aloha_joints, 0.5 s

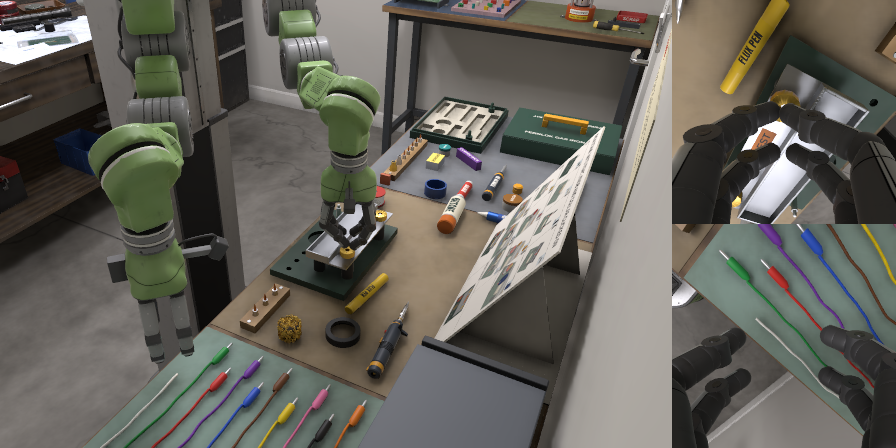R joints 50 -25 69 69 119 149 110, 320 -481 993, 0 0 -100, 75 -66 0, 56, tips 18 -36 147, 18 36 147, -18 36 147, -18 -36 146. L joints -46 -2 59 45 128 135 -158, 397 -117 956, -3 7 -100, -89 -46 0, 0, tips 19 4 143, 18 -11 148, -18 -10 147, -18 10 147. Torso joints 819. Base. Camera 792 -871 1551, -40 73 -56, 87 49 1
[-0.795, -0.030, 1.028, 0.793, 2.233, 2.363, -2.755, 0.00, 0.019, 0.004, 0.143, 0.018, -0.011, 0.148, -0.018, -0.010, 0.147, -0.018, 0.010, 0.147, 0.869, -0.428, 1.210, 1.196, 2.074, 2.607, 1.928, 0.44, 0.018, -0.036, 0.147, 0.018, 0.036, 0.147, -0.018, 0.036, 0.147, -0.018, -0.036, 0.146, 0.819, 0.000, 0.000, 0.000]

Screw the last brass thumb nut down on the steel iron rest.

[-0.791, 0.045, 0.823, 0.988, 2.248, 2.457, -1.641, 0.03, 0.019, 0.009, 0.147, 0.018, -0.009, 0.147, -0.018, -0.010, 0.147, -0.018, 0.010, 0.147, 0.869, -0.429, 1.208, 1.198, 2.076, 2.606, 1.930, 0.44, 0.018, -0.035, 0.147, 0.018, 0.035, 0.147, -0.018, 0.036, 0.146, -0.018, -0.036, 0.147, 0.819, 0.000, 0.000, 0.000]
